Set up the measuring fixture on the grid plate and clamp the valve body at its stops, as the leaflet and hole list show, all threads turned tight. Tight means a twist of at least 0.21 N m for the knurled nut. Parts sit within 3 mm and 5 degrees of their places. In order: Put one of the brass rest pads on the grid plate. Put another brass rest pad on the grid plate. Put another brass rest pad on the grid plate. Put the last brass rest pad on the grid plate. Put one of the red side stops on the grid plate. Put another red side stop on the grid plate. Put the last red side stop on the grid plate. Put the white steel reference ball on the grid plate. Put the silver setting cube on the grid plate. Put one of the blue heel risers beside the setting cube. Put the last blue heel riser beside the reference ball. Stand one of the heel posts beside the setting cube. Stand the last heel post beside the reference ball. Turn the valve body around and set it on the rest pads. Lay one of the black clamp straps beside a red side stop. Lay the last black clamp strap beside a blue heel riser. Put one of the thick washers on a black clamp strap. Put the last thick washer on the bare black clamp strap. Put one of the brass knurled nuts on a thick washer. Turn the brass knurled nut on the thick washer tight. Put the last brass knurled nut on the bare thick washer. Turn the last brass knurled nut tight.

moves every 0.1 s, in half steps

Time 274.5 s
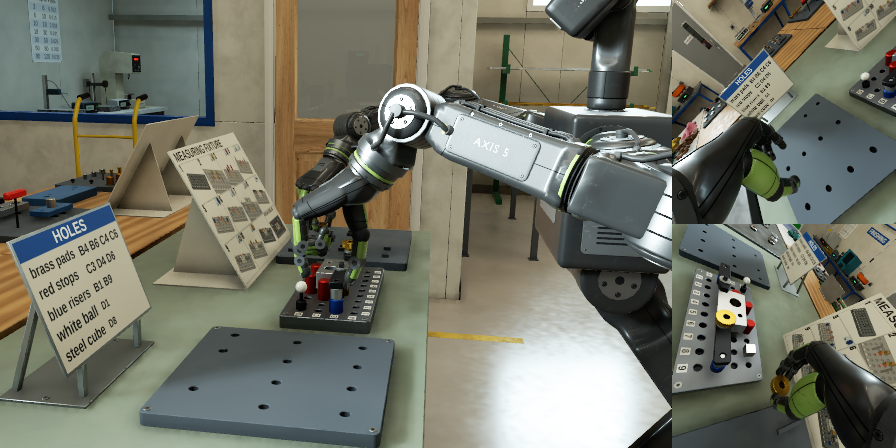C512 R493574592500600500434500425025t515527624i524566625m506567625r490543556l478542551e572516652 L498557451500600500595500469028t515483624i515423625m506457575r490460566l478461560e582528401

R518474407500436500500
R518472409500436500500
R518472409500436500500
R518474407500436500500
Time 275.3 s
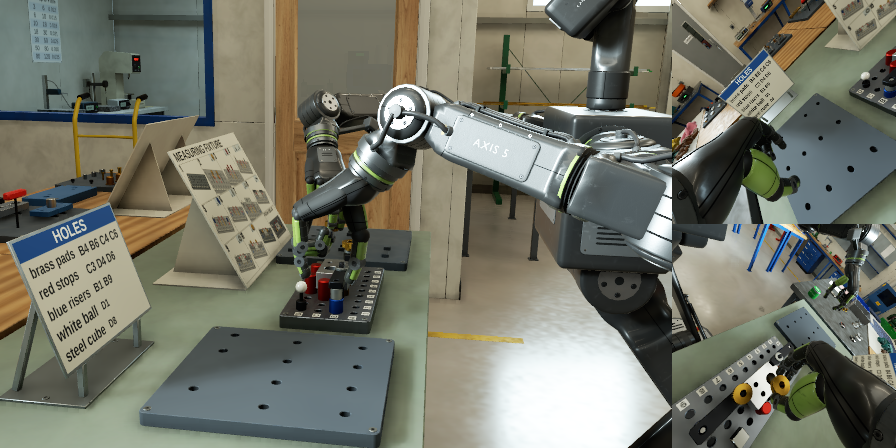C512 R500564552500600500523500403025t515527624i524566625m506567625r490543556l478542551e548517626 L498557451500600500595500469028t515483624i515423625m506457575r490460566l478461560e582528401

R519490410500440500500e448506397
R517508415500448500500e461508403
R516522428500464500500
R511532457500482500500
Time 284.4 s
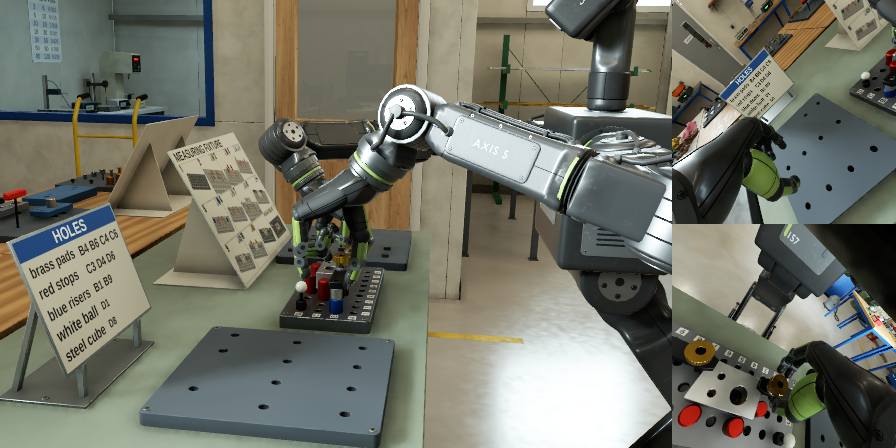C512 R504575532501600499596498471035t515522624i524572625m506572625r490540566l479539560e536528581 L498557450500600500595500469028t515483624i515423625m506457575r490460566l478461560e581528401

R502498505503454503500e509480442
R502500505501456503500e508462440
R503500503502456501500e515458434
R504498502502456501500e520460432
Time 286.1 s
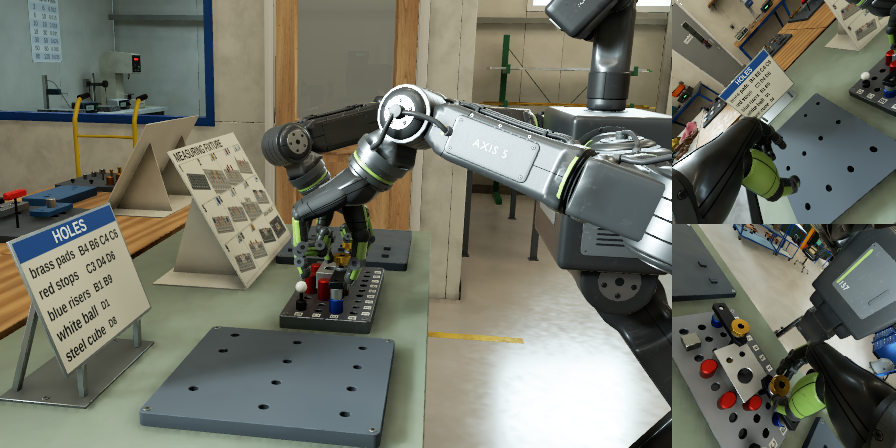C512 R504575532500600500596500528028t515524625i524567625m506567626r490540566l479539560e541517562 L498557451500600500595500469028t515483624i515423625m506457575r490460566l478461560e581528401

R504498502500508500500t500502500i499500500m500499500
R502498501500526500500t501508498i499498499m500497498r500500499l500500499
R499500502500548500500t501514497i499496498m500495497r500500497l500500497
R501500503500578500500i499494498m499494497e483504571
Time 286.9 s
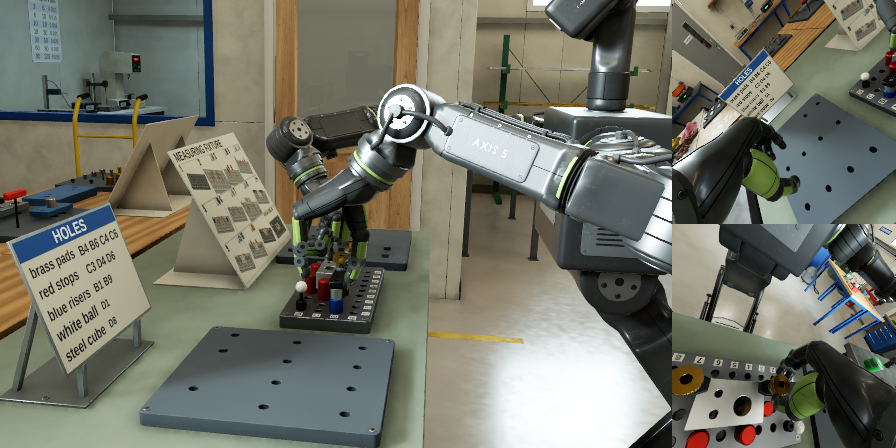C512 R503575532500600500583500444025t514526624i523566625m506566625r490540561l479540555e537520594 L498557451500600500595500469028t515483624i515423625m506457575r490460566l478461560e581528401

R504496500497614501500l500500498e525478617
R504496500497614501500r500501497l500500498
R504496502497610501500t501514497l500501498e537432568
R505496503497600501500
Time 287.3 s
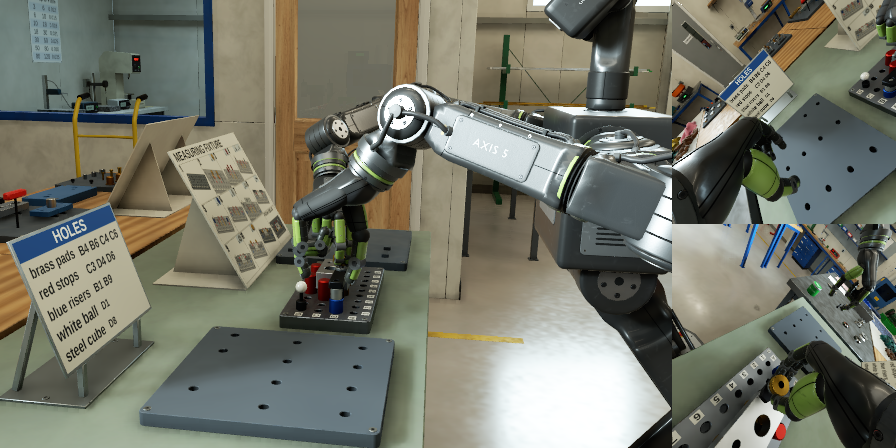C512 R503575532500600500504500400025t514526624i523566625m506565625r490541558l479541552e543511614 L498557451500600500595500469028t515483624i515423625m506457575r490460566l478461560e582528401

R506498501500590500500r500501498l500501499e536392494
R504498500500576500500
R504498500499552502500t504514496r499501499l500501499
R505498503499534502500
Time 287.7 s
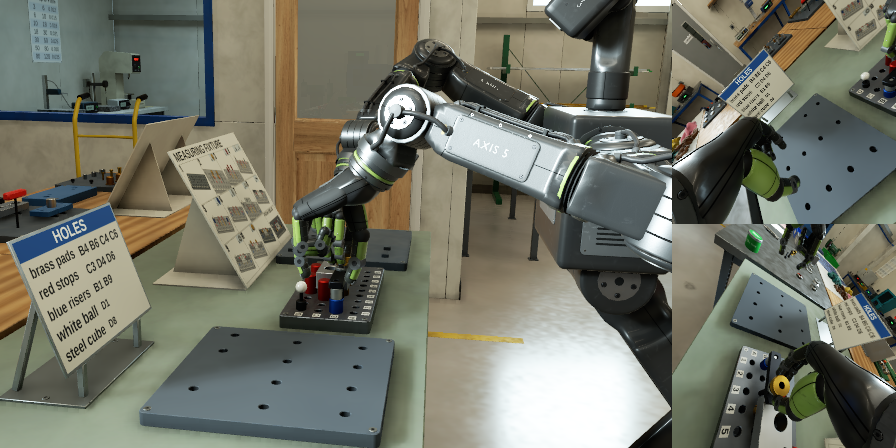C512 R503575532501600500451500413025t512525624i523565625m506565625r490542556l478542551e550491610 L498557451500600500595500469028t515483624i515423625m506457575r490460566l478461560e582528401

R505498503500528500500e522440442
R504498502502526501500
R506498501502526501500
R505498503502526501500t505514497r500501499
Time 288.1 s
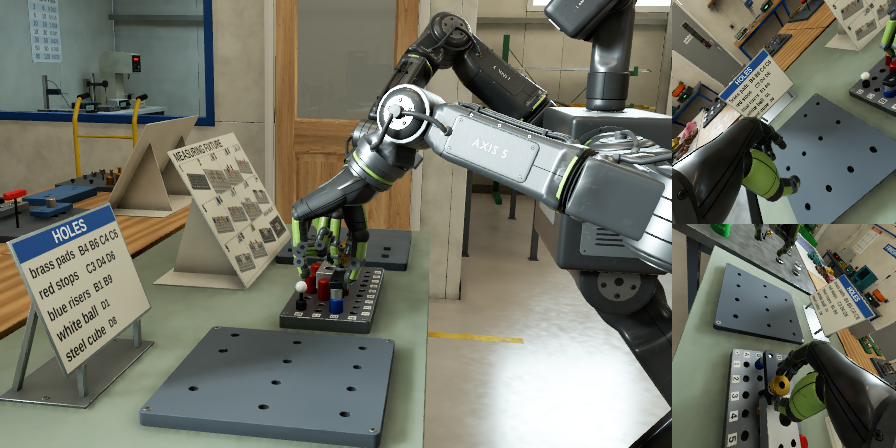C512 R504575532501600499434500425025t512526624i523565625m506566625r490542556l478542551e555478597 L498557451500600500595500469028t515483624i515423625m506457575r490460566l478461560e582528401

R504498502502526501500
R504498502502526501500e526468428
R505498503502524501500e519480449
R505498503502520501500e511490467
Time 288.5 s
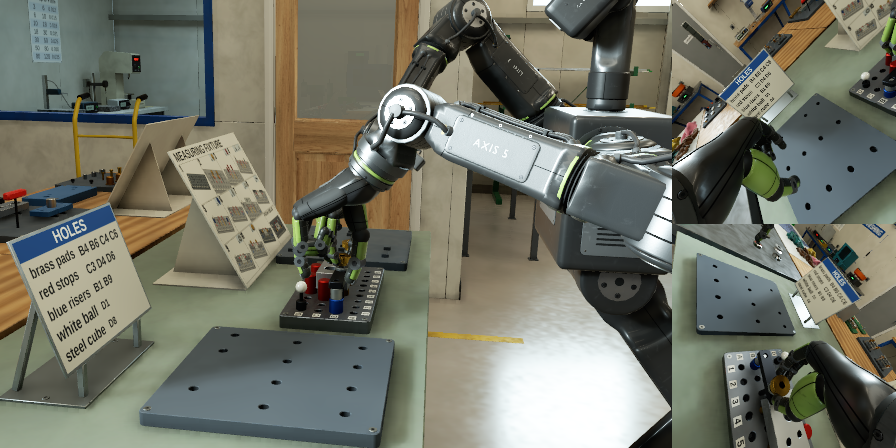C512 R504575532501600499421500438025t513526624i523566625m506566625r490543556l478542551e561472584 L498557451500600500595500469028t515483624i515423625m506457575r490460566l478461560e582528401

R505500503502518501500e503498488
R506500501500518500500
R506498501500518500500
R504498500502516501500e491508511
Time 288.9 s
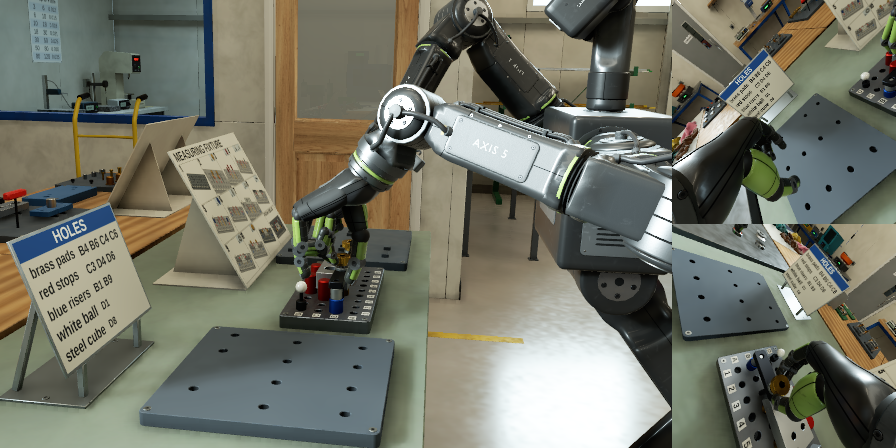C512 R504574532501600499413500450025t513526624i523566625m506566625r490543556l478542551e561472584 L498557451500600500595500469028t515483624i515423625m506457575r490460566l478461560e581528401

R504498500502516501500
R504498500500518500500t506514497e491508509
R504498500502518501500e490510507
R504498500502516501500
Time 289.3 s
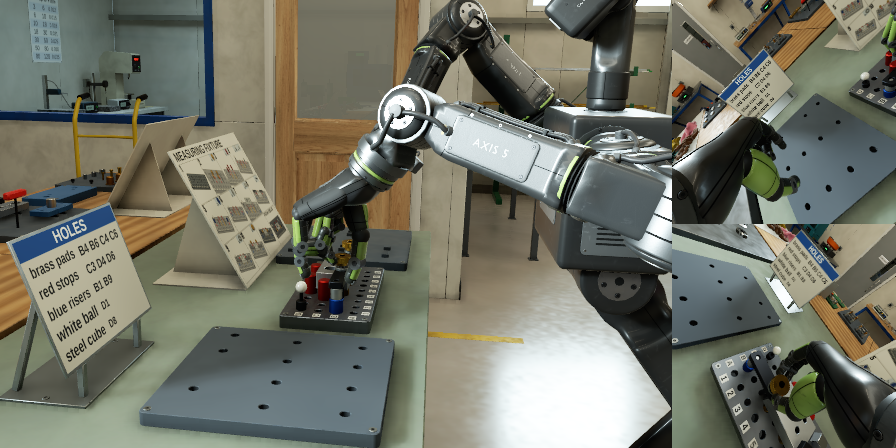C512 R503574532501600499408500462025t514526624i523566625m506566625r490543556l478542551e559474587 L498557451500600500595500469028t515483624i515423625m506457575r490460566l478461560e582528401

R505498498502516501500e493508501
R505498498500518500500
R505498498500526500500e488514503
R506498496502558501500e471534502
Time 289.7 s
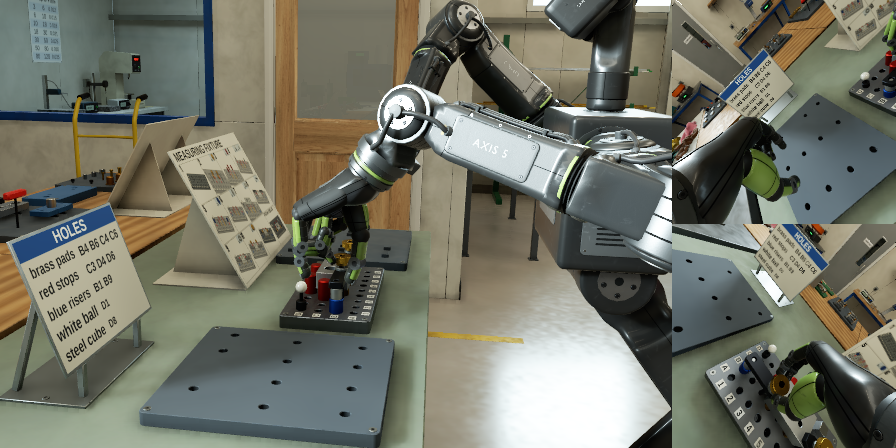C512 R504574532500600499403500477025t514526624i523566625m506566625r490543556l478542551e557475588 L498557451500600500595500469028t515483624i515423625m506457575r490460566l478461560e582528401

R504498495500590500500e452560495
R504498495500606500500e439582483
R504498495500612500500e436602473
R503498495500614500500t504513497e440620464
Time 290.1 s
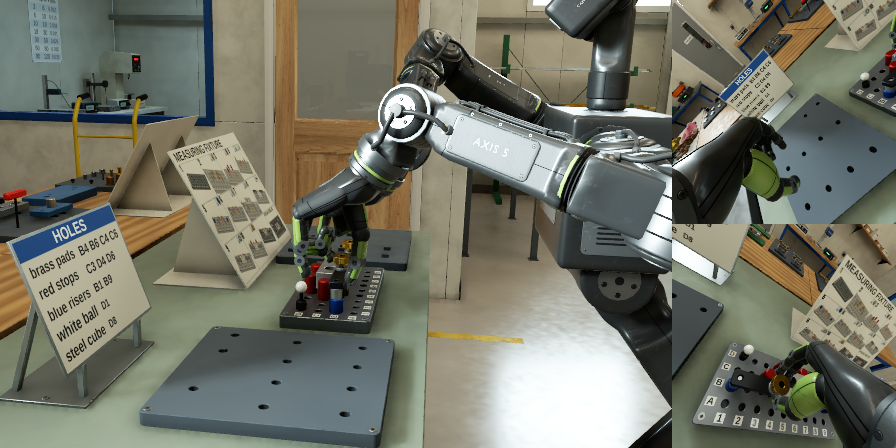C512 R504575532500600499408501539025t514527624i523567626m506566626r490543556l478542551e546491586 L498557451500600500595500469028t515483624i515423625m506457575r490460566l478461560e582528401

R502496496500614500500e449630457
R504498500501612498500e464626448
R505500503501614498500t502511497m500489496
R505500503503614499500e505528423
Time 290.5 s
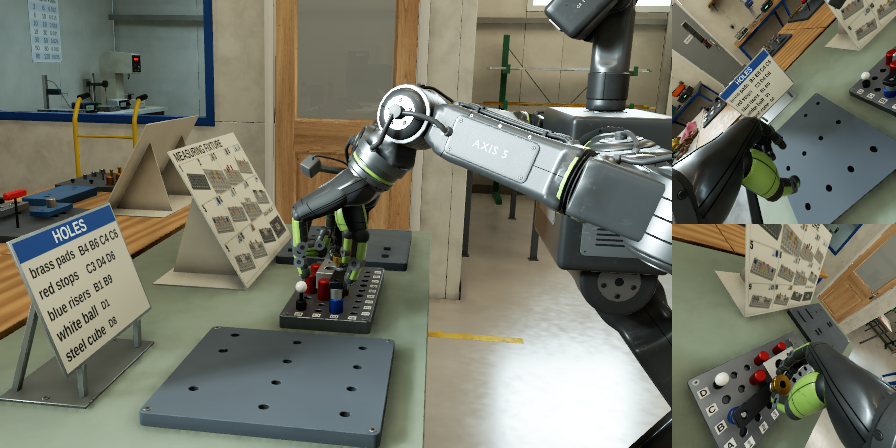C512 R503575532500600498478502598024t516528624i524566626m506568626r490543556l478542551e538515577 L498557451500600500595500469028t515483624i515423625m506457575r490460566l478461560e582528401

R505500503503610499500e516490422
R504498502501590498500e518486436
R504498502500564500500t499512497i499493498m500491497e513496453
R504498502500540500500
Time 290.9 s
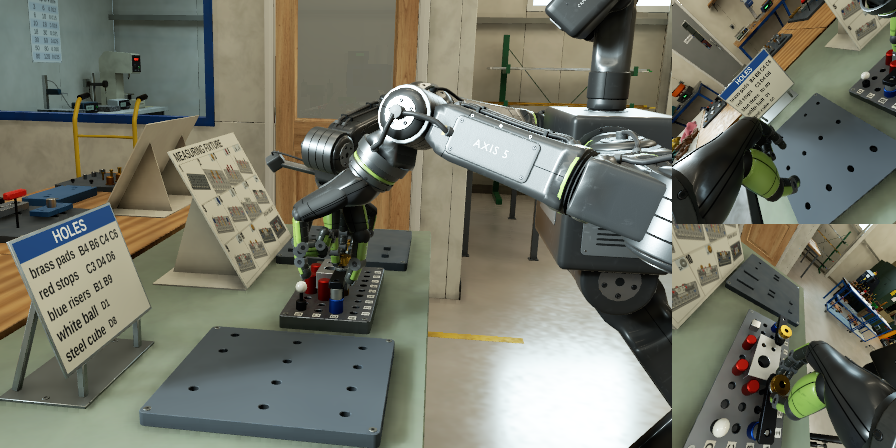C512 R503575532500600500544500590024t517527624i524566625m506567625r490543556l478542551e541513564 L498557451500600500595500469028t515483624i515423625m506457575r490460566l478461560e581528401

R504498500500522500500e505504480
R504498500
hold
hold
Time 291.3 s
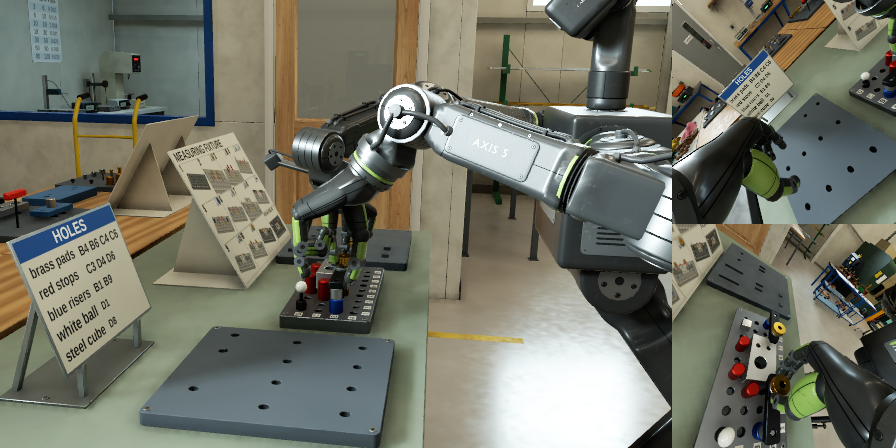C512 R503575532500600500553500585024t516527624i524566625m507567626r490543556l478542551e542513562 L498557451500600500595500469028t515483624i515423625m506457575r490460566l478461560e581528401

hold
Rt499509498i499495499m499493498
R504498502500490500500t500503499i500498499m500498499
R504498502500470500500t500499500i500501500m500501500e497502512
R505500503500446500500t500497500i500503500m500503500e490506526
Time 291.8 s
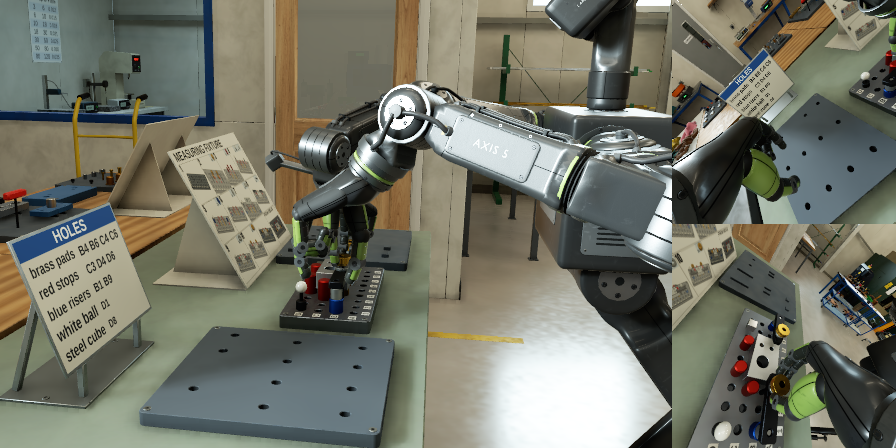C512 R504575532500600500540500592027t517526624i524568625m506568626r490543556l478542551e541513564 L498557451500600500595500469028t515483624i515423625m506457575r490460566l478461560e582528401

R505500503501418498500t499496500i500504500m500504500e486514544
R504498502500396500500e483516561
R501496503499390502500t500499500e488504569
R501496503499388502500r500498504l501498503e492502575
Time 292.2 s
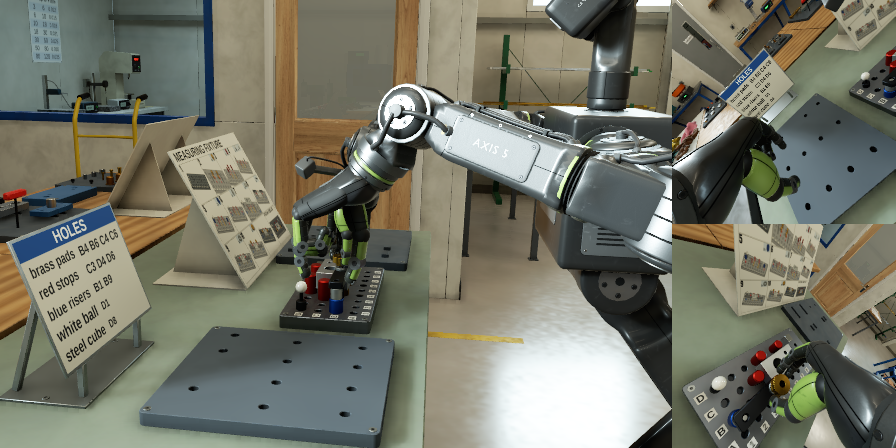C512 R504575532500600500476501597034t516522624i524571625m506572626r490543556l478542551e538515577 L498557451500600500595500469028t515483624i515423625m506457575r490460566l478461560e581528401

R502496501500388500500t499500500r500499503l501497504
R503496499500388500500r500498506l500499504e501500584
R504498502502388501500l500499502
R504498502500388500500l500500502
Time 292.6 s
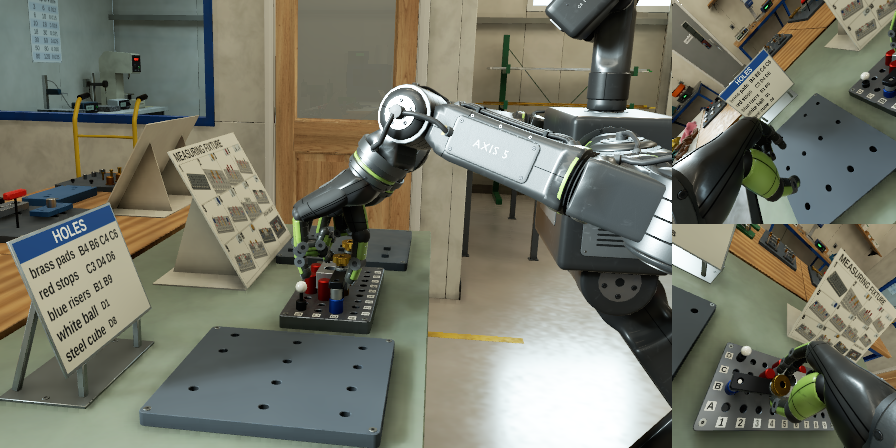C512 R504575532500600500411500546034t515523624i524571625m506572626r490540562l478540555e538514595 L498557451500600500595500469028t515483624i515423625m506457575r490460566l478461560e581528401

R503498503500388500500r500500502
R503498503500388500500r500500502l500500502
R503498503500394500500r500500502
R501498503498402499500r500500502l500500502
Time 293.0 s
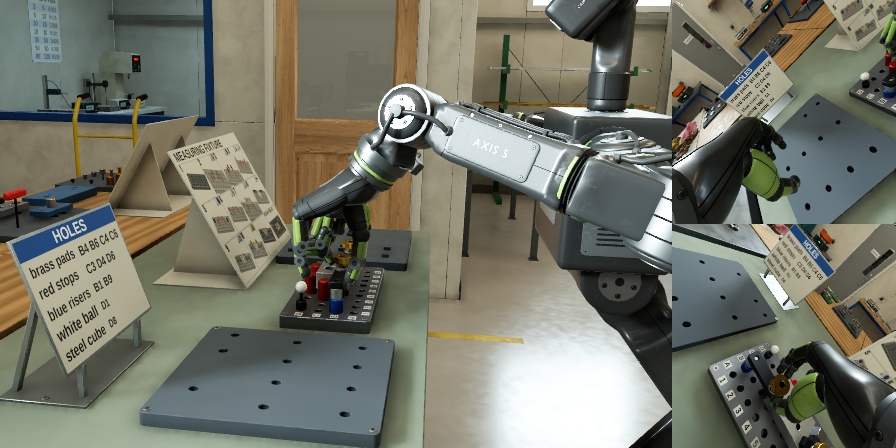C512 R504575532500600501406500467034t515523624i524571625m506572626r490540564l478540557e542517615 L498557451500600500595500469028t515483624i515423625m506457575r490460566l478461560e581528401

R502500501498410499500r500500502l501500502
R502498501498418499500e513514530
R501498503498422499500
R499498502498422499500
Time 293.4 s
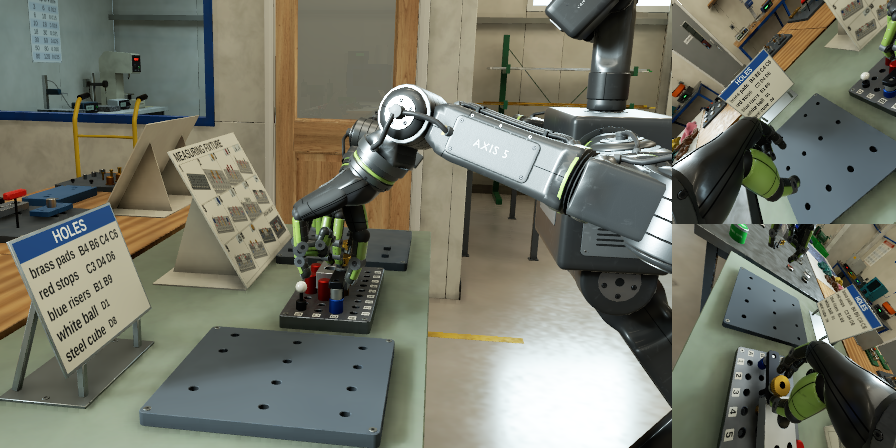C512 R504575532500600501450500413034t515523624i524571625m506572626r490540566l479540559e545521623 L498557451500600500595500469028t515483624i515423625m506457575r490460566l478461560e581528401

R499500502498422499500e489552486
R501500503500422500500
R502500501500414500500
R502498501500404500500
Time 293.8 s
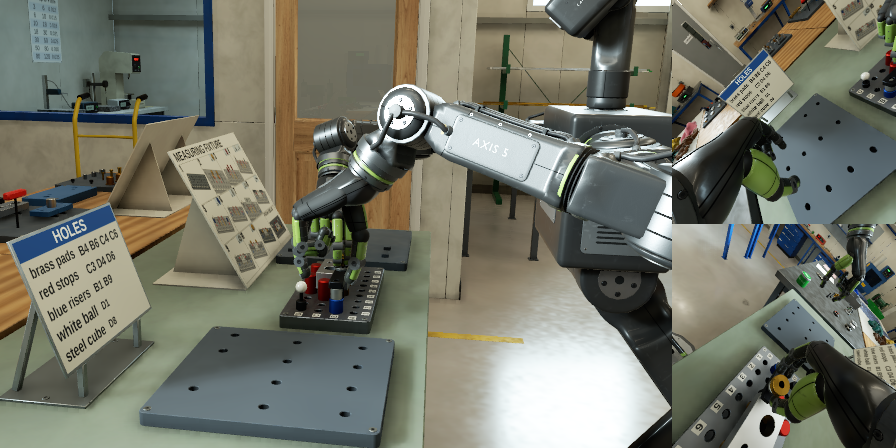C512 R504575533501600500510500400034t515523624i524571625m506572626r490540566l479540559e542531618 L498557451500600500595500469028t515483624i515423625m506457575r490460566l478461560e582527401

R503498499500394500500
R502498501502390501500
R504500502502388501500e476484379
R504498502502388501500e485454370 Le498502499
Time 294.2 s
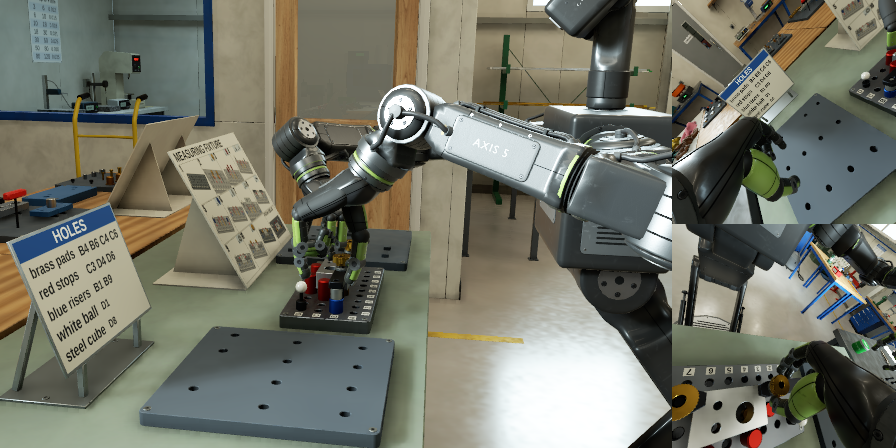C512 R504575532501600499579499439034t515523624i524571625m506572626r490540566l479540559e537533596 L498557451500600500595500469028t515483624i515423625m506457575r490460566l478461560e582527401

R503496503502404501500
R500494504502432501500e504476409
R502498505502448501500
R502498505503452503500e510478441
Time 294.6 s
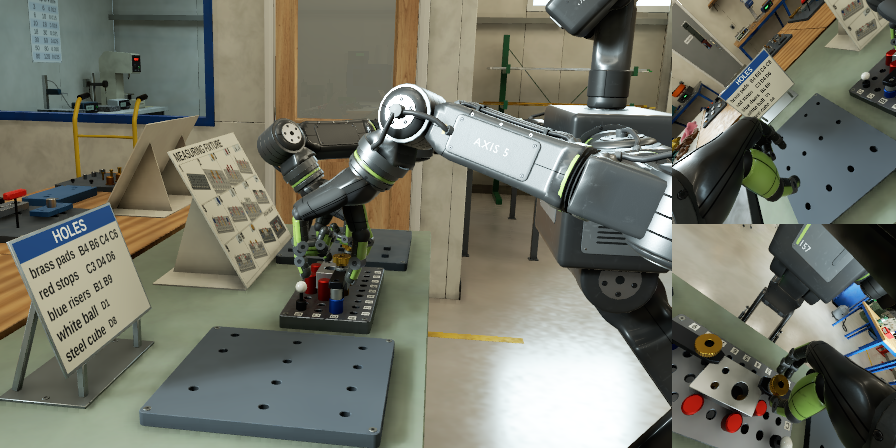C512 R504575532501600499598498481034t515522624i524571625m506572626r490540566l479540559e537527577 L498557451500600500595500469028t515483624i515423625m506457575r490460566l478461560e582527401

R505500504504454502500e513464438
R504498502502456501500e517462435
R502496501499456502500e518464436
R503498503499460502500
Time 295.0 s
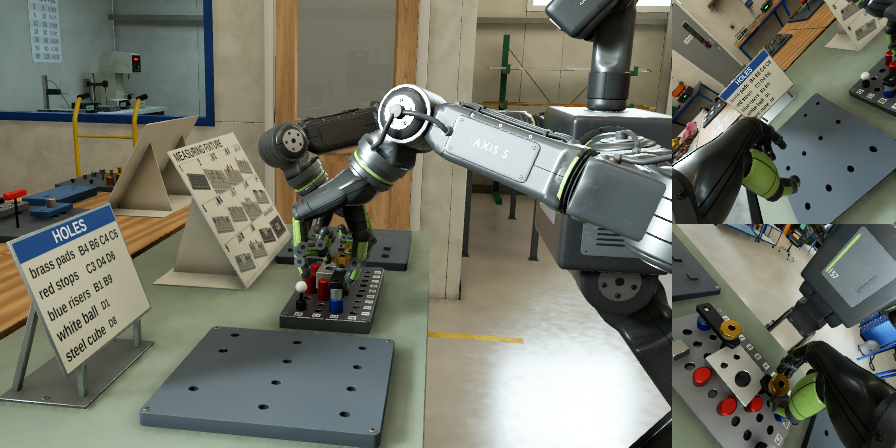C512 R503575532500600500598500519034t515522624i524571625m506572626r490540566l479540559e540519565 L498557451500600500595500469028t515483624i515423625m506457575r490460566l478461560e581528401

R504498506501472503500e507488475
R506500507500482500500
R505498504500492500500
R505498503
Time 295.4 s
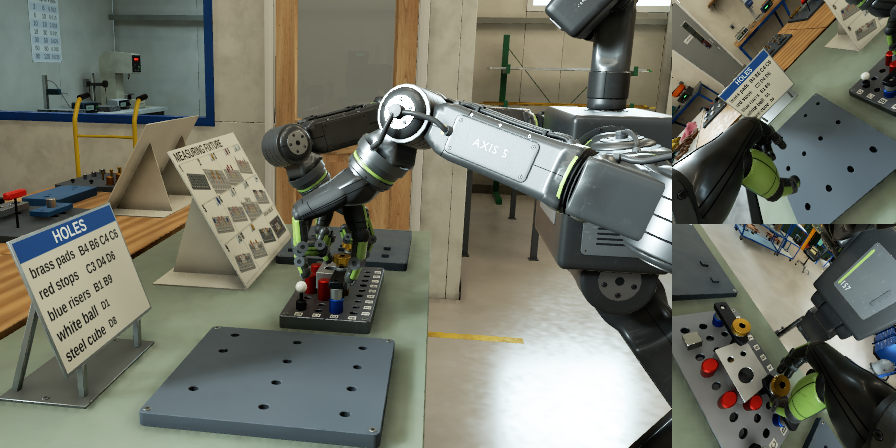C512 R504575533500600499595500530034t515522624i524571625m506572626r490540566l479540559e541517563 L498557451500600500595500469028t515483624i515423625m506457575r490460566l478461560e581528401

hold
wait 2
Rt500501500i500499500m500498499
Rt500504500i500495500m500494499
R504498502500502500500
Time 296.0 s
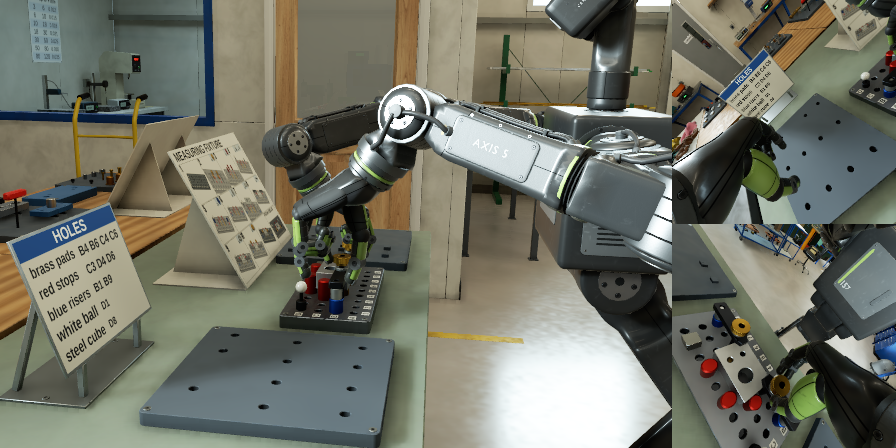C512 R504575533500600500596500530029t515524624i524568625m506568625r490540566l479540559e541516563 L498557451500600500595500469028t515483624i515423625m506457575r490460566l478461560e581528401

Rt500504500i500495500m500495500
R504498502500502500500t500499500i500495500m500499500
R504498502500504500500t500504499i499498499
R504498502500508500500t501510498i499497499m500497499r500500498l500500498
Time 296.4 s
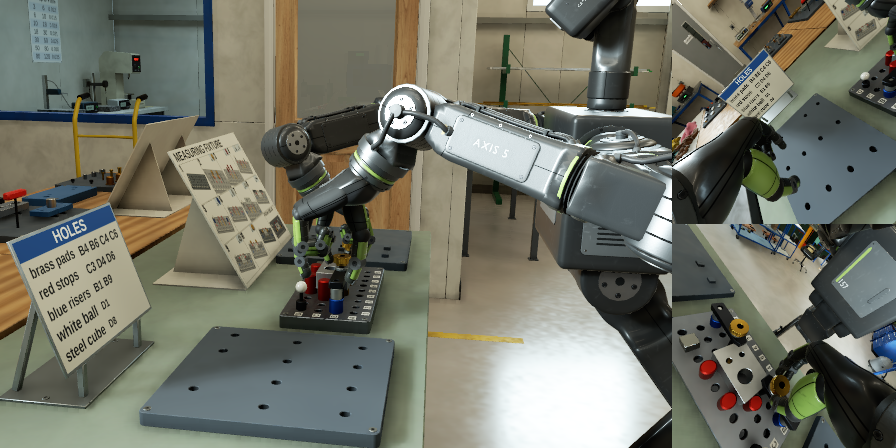C512 R504575532500600500596500527027t515525624i524566625m506567625r490540566l479540559e541517562 L499557451500600500595500469028t515483624i515423625m506457575r490460566l478461560e581528401

R502498501500526500500t501513497i499495498m500495498r500500497
R502498501500548500500t501510498i499496499m500496499r500500497l501500497
R504500502500578500500i499494498m500495498r500500497e483504571
R504500502499600502500r500500497l501501498e477510617
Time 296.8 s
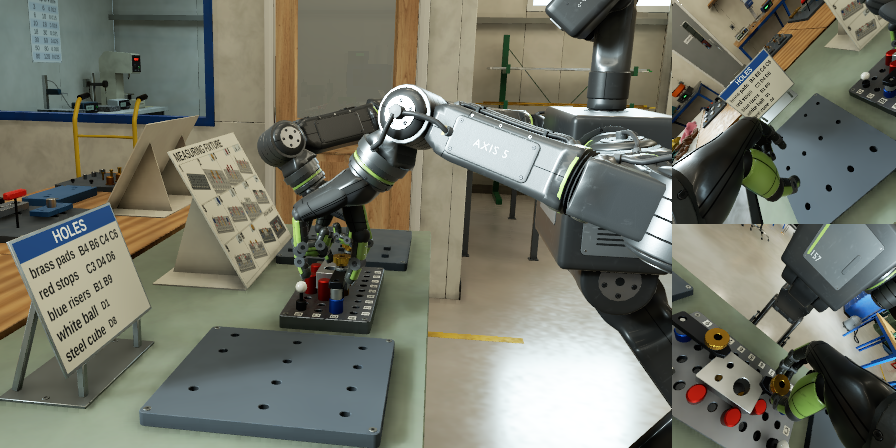C512 R504575532500600501599500483025t515526624i524566625m507566625r490540562l479540556e539517570 L498557451500600500595500469028t515483624i515423625m506457575r490460566l478461560e581528401

R504498502497612501500t501510498i499494499r500500497l500500498e482524644
R502496501497614501500t501511498r500500497l500500498e498520642
R502496501497614501500t501513497i498493499m499494499l500500498
R503496499498614499500t501514497i498492498m499493498r500501497l500501498
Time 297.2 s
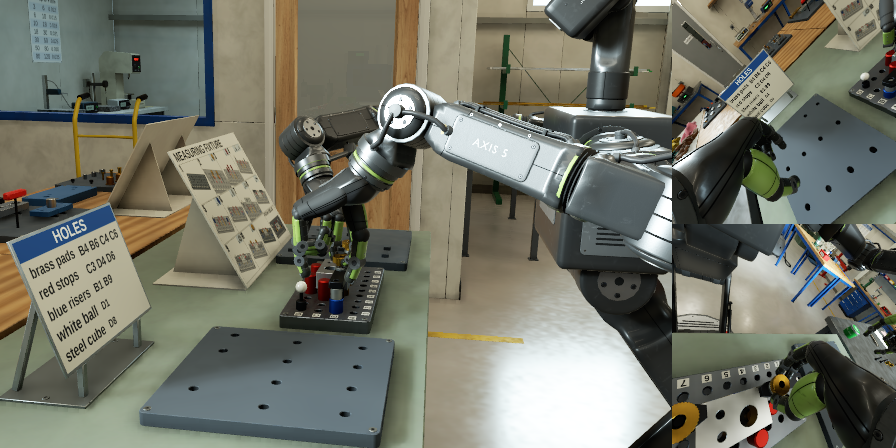C512 R503575532500600500553500415025t515526624i524566626m506566625r490540559l479540553e538520601 L498557451500600500595500469028t515483624i515423625m506457575r490460566l478461560e581528401

R503496499498614499500l500501498e534456595
R502498501499612502500m500494498
R504498502497602501500m500495498r500501499l500501499e535414534
R504498502497590501500
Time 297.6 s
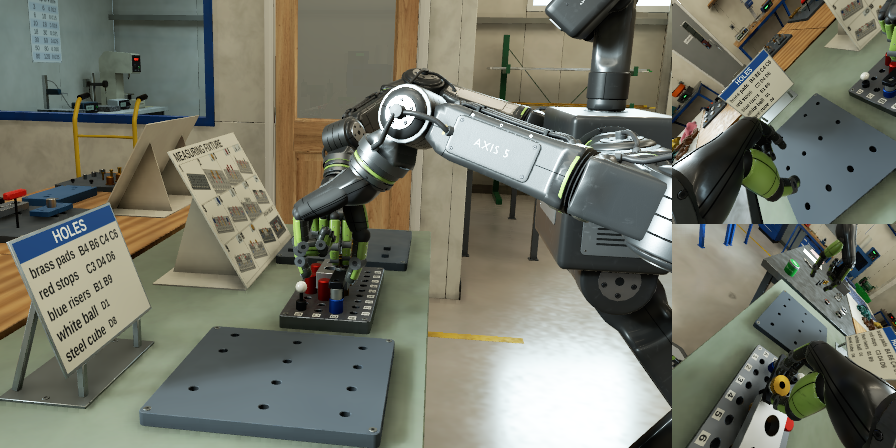C512 R504575532500600500478500403024t514526624i524565625m506566625r490541557l478541551e545507616 L499557451500600500595500469028t515483624i515423625m506457575r490460566l478461560e582528401

R502498501498576499500
R502498501498552499500m500494498r499501499
R502498501500534500500e520434447
R504498502500526500500
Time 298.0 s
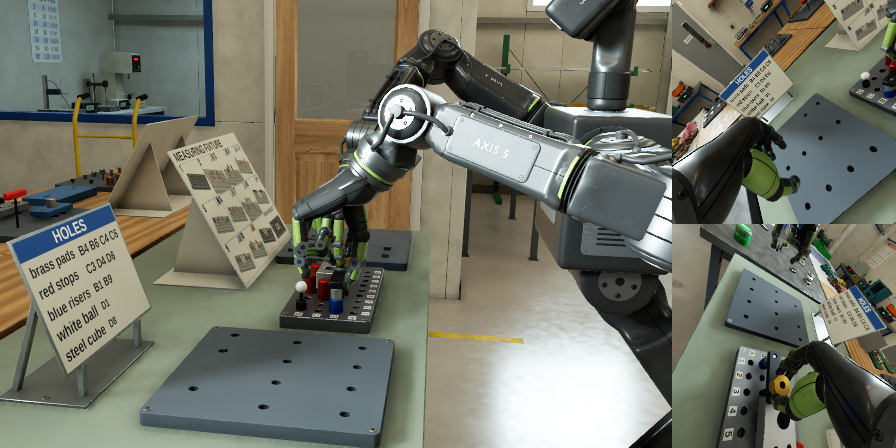C512 R504575532501600500445500417024t514526624i524565625m506566625r490542556l478542551e551488608 L498557451500600500595500469028t515483624i515423625m506457575r490460566l478461560e581528401

R504498502500524500500
R504498502500524500500
R504498502500524500500
R504498502502524501500
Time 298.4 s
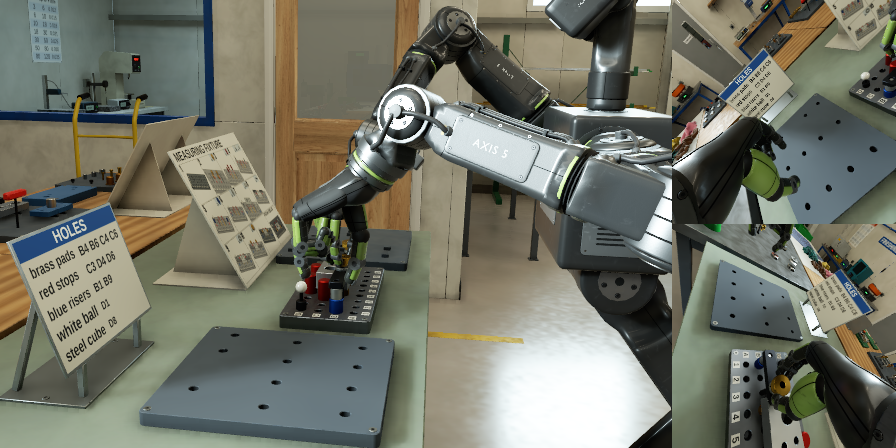C512 R504575532501600499431500428024t514526624i524566625m506566625r490542556l478542551e556478596 L498557451500600500595500469028t515483624i515423625m506457575r490460566l478461560e581528401

R501498503502524501500
R503498503500524500500e522476438
R503498503500522500500t504514496r500501500e514486460
R503500503500520500500e507494479
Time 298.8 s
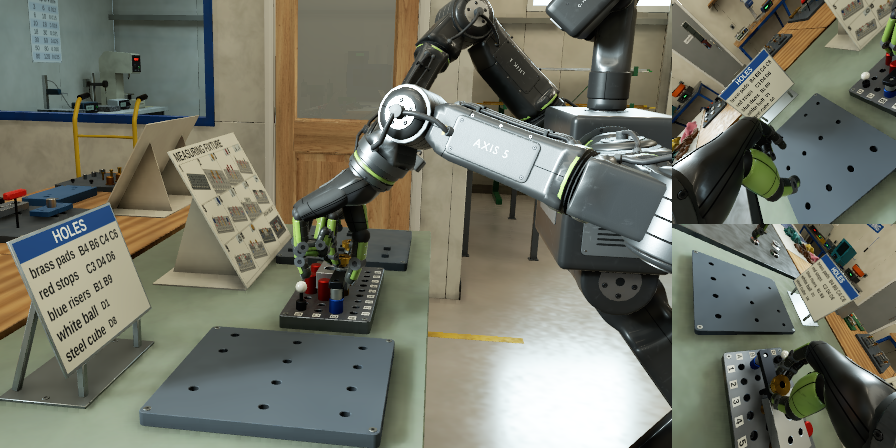C512 R504575532501600500420501440024t515527624i524566625m506566625r490542556l478542551e561472583 L498557451500600500595500469028t515483624i515423625m506457575r490460566l478461560e581528401

R504500502500520500500e498502499
R504498500500520500500
R504498502499520502500t501513497m500493497e491508516
R504498500499518502500e489512519
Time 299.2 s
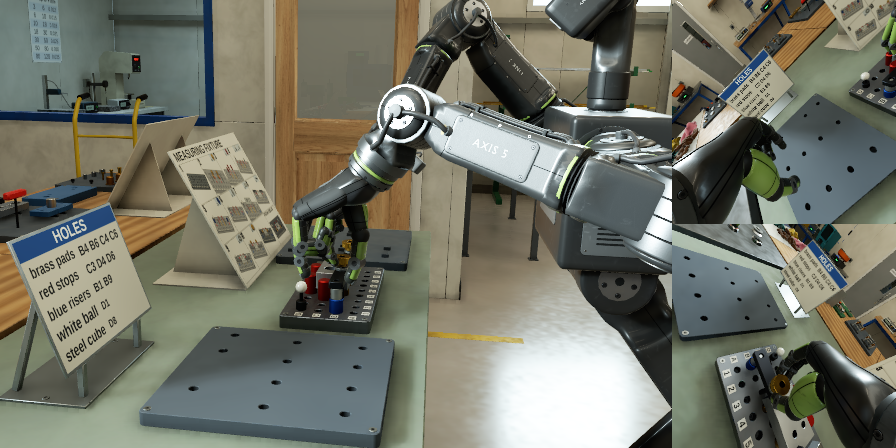C512 R504575532500600500412500452024t515527624i524566625m506566625r490543556l478542551e560472585 L498557451500600500595500469028t515483624i515423625m506457575r490460566l478461560e581528401

R504498500500518500500
R504498502500520500500e490508507
R504498502500520500500
R504498502498518499500e490510508
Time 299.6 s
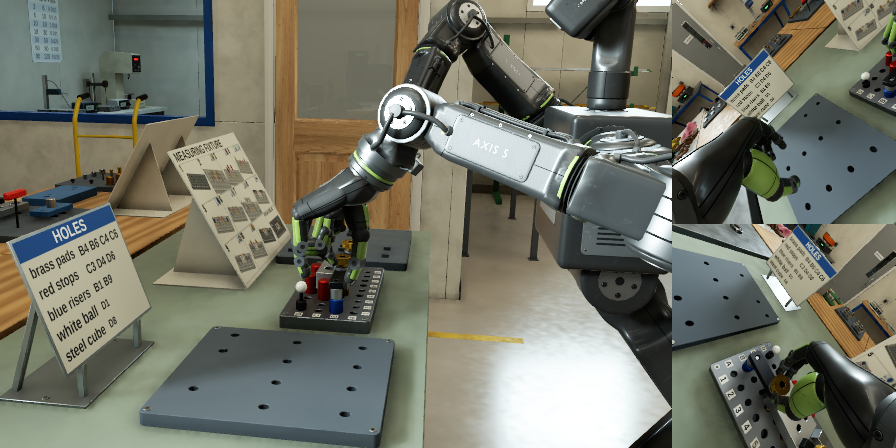C512 R504575532500600500406500465024t514527624i524566625m506566625r490543556l478542551e558474587 L498557451500600500595500469028t515483624i515423625m506457575r490460566l478461560e581528401

R504498502500518500500e490512507
R504498500500522500500e489514504
R503498499500552500500e475528502
R503498499500586500500e455554497
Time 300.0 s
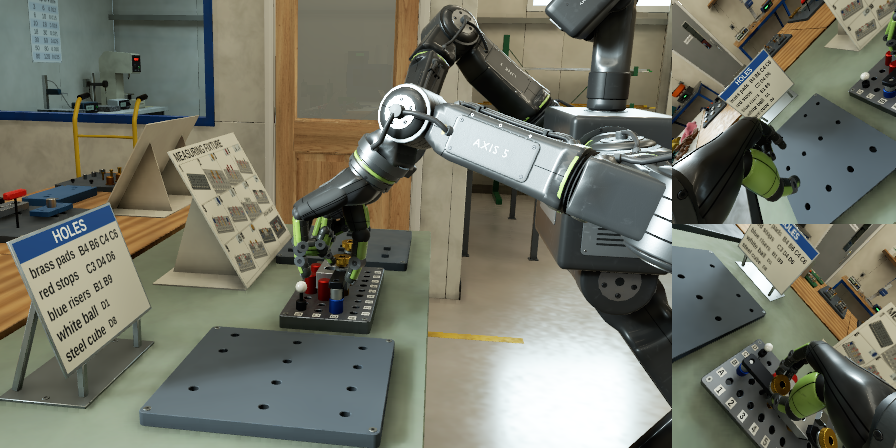C512 R504575532500600500400500495024t514527624i524566625m506567625r490543556l478542551e555478588 L498557451500600500595500469028t515483624i515423625m506457575r490460566l478461560e581528401

R503498497499604502500e442578487
R503498497499610502500e438598476
R503496499500614500500e441616466
R503496499498616499500e448630461
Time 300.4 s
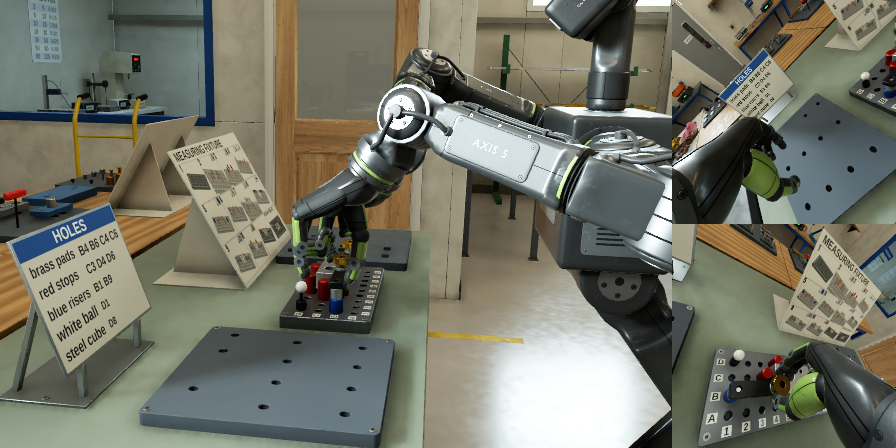C512 R504575532500600499422500563024t514527624i524566625m506567625r490543556l478542551e543498585 L498557451500600500595500469028t515483624i515423625m506457575r490460566l478461560e581528401

R503496499498612499500e462630454
R504498502500614500500
R504500502501614498500t504512497e504532425
R504498502503612499500e517492420
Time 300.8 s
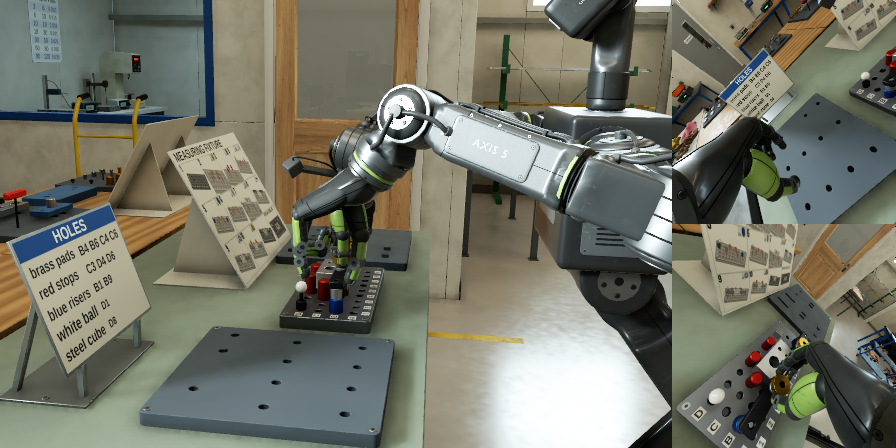C512 R504575532501600500505500600024t515527624i524566626m506566625r490543556l478542551e539516573 L498557451500600500595500469028t515483624i515423625m506457575r490460566l478461560e582528401

R504498502502594501500e518488436
R503498503499572502500e513492453
R501498503497544501500
R501496503498524499500e505504480
